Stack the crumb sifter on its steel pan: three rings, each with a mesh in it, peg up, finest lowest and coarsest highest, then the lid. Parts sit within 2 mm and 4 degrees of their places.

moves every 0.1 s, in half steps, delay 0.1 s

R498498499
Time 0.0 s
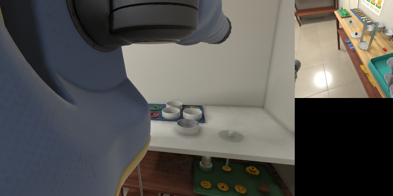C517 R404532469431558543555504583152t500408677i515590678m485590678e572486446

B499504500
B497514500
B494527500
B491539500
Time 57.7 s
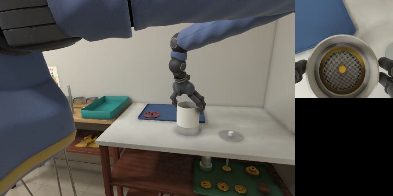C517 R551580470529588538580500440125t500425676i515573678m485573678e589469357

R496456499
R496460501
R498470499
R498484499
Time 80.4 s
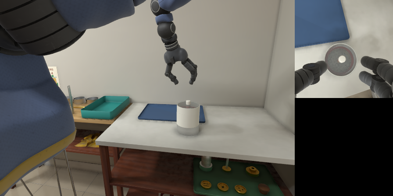C517 R543542466535589529586482452059t500458676i515540678m485540678e579433365

R485470489e485462489
R492486494e496484491
hold
hold
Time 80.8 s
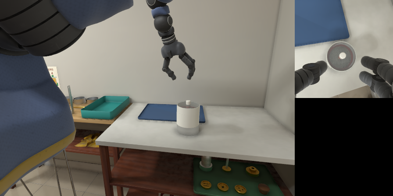C517 R540537464535589528586482452060t500458676i515540678m485540678e575422363

hold
hold
hold
hold
hold
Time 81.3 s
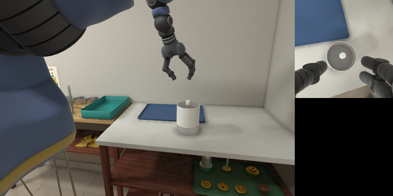C517 R540537464535589528586482452060t500458676i515540678m485540678e575422364

hold
hold
hold
hold
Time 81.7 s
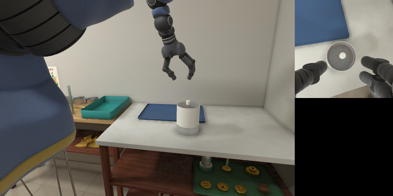C517 R540537464535589528586482452060t500458676i515540678m485540678e575422364

hold
hold
hold
hold
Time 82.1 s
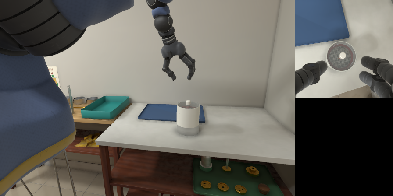C517 R540537464535589528586482452060t500458676i515540678m485540678e575422364

done
